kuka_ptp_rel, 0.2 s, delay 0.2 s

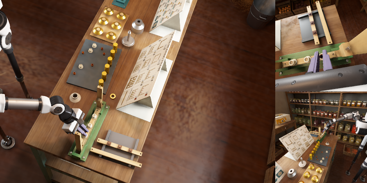R joints 83 105 -105 117 -109 43 46, 754 -207 905, 57 -1 -82, -2 -100 1, 11. Torso joints 640. Base. Camera 1015 -739 2404, -6 49 -87, 94 32 12

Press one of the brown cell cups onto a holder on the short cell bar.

PTP_REL {A1 -0.01, A2 -0.52, A3 -0.92, A4 0.02, A5 -1.42, A6 -0.95, A7 0.85}
GRIP(0.0)
